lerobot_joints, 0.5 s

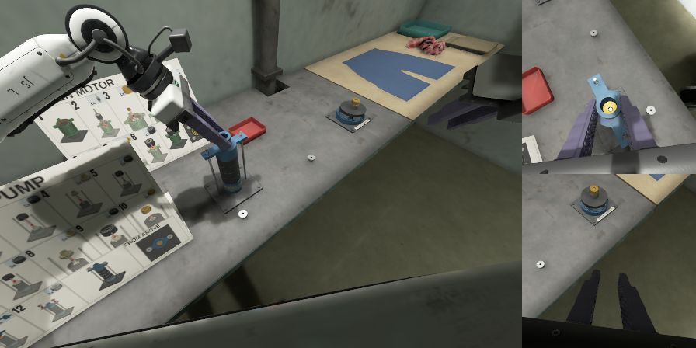R joints 75 96 -52 132 -104 88 59, 409 -446 282, 52 -23 -82, -41 -91 -1, 28. L joints 81 33 -68 95 -85 78 -21, 503 25 219, 8 -51 -85, -99 -16 0, 35. Torso joints 386. Base. Camera 144 -12 528, 60 -10 -79, -16 -99 0
{"right_j1.pos": 75.3, "right_j2.pos": 95.8, "right_j3.pos": -52.5, "right_j4.pos": 131.7, "right_j5.pos": -103.6, "right_j6.pos": 88.2, "right_j7.pos": 59.0, "right_grip.pos": 22, "left_j1.pos": 80.8, "left_j2.pos": 33.0, "left_j3.pos": -68.4, "left_j4.pos": 94.6, "left_j5.pos": -85.3, "left_j6.pos": 77.9, "left_j7.pos": -21.3, "left_grip.pos": 28, "t1.pos": 386.5, "forward.pos": 0.0, "left.pos": 0.0, "turn_left.pos": 0.0}

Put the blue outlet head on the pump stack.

{"right_j1.pos": 75.3, "right_j2.pos": 95.8, "right_j3.pos": -52.4, "right_j4.pos": 131.6, "right_j5.pos": -103.6, "right_j6.pos": 88.2, "right_j7.pos": 59.0, "right_grip.pos": 22, "left_j1.pos": 80.7, "left_j2.pos": 33.0, "left_j3.pos": -68.4, "left_j4.pos": 94.6, "left_j5.pos": -85.3, "left_j6.pos": 77.8, "left_j7.pos": -21.3, "left_grip.pos": 39, "t1.pos": 386.4, "forward.pos": 0.0, "left.pos": 0.0, "turn_left.pos": 0.0}
